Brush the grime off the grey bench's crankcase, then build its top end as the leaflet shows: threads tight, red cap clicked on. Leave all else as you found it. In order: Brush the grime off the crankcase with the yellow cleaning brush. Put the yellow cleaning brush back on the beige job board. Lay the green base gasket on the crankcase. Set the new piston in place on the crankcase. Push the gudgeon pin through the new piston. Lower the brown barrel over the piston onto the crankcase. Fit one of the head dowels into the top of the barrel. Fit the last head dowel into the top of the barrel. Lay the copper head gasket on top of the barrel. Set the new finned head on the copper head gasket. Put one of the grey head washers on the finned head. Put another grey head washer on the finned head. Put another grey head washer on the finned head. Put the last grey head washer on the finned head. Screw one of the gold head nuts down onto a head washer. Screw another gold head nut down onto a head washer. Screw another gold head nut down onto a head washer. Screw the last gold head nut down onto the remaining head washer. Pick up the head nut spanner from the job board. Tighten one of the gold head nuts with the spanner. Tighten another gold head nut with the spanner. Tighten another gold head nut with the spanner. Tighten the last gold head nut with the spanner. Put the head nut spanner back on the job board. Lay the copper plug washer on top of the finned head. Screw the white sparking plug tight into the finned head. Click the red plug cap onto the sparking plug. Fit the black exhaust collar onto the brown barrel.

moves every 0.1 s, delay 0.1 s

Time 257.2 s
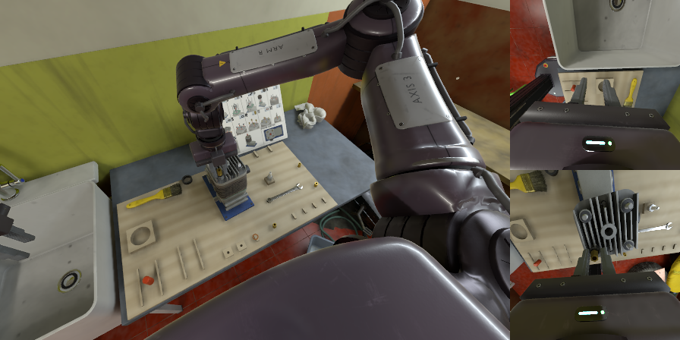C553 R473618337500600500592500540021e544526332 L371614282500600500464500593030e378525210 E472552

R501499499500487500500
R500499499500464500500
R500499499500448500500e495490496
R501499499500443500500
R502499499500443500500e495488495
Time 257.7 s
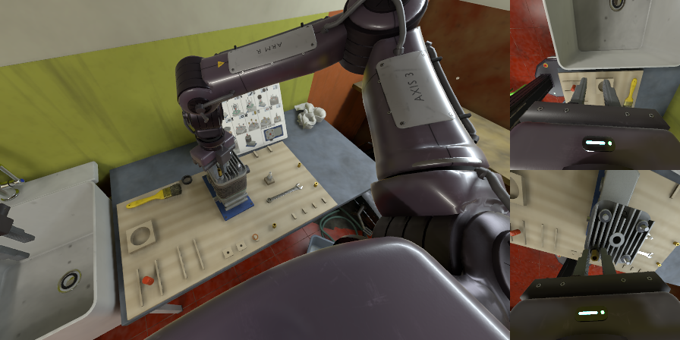C553 R473617337500600500554500584021e544524331 L371614282500600500464500593030e378525210 E472552

R502500499500444500500
R502500500500444500500e493488494
R502499500500443500500
R501499500500443500500
R501500499500443500500
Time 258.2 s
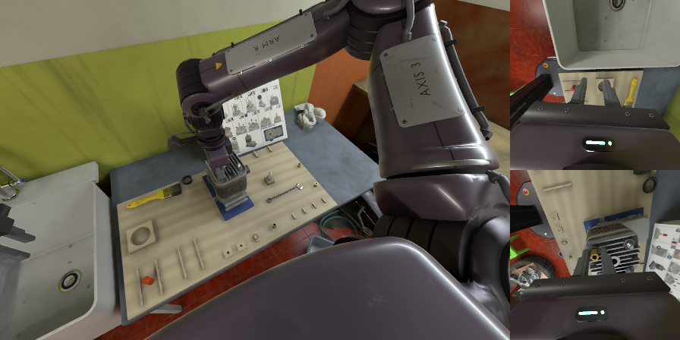C553 R473618337500600500451500587021e542517328 L371614282500600500464500593030e378525210 E472552

R502499500500443500500e496496497
R502499499500443500500e499503501
R502499499500444500500
R502500500500444500500e498502501
R501499500500443500500
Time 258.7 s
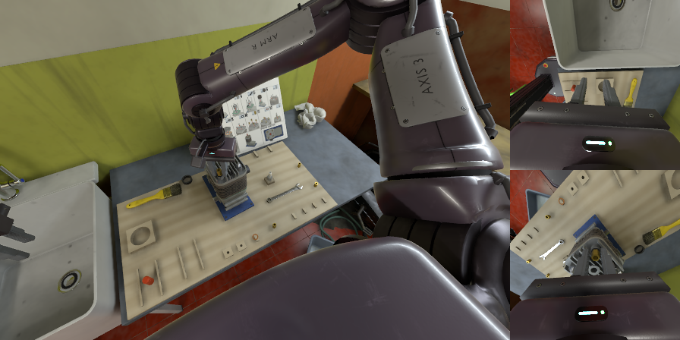C553 R473617337501600500401501486021e540515326 L371614282500600500464500593030e378525210 E472552

R501500499500443500500e498501501
R501499499500443500500e499503502
R502500499500443500500e499502501
R502499500500443500500e498501500
R502499500500444500500
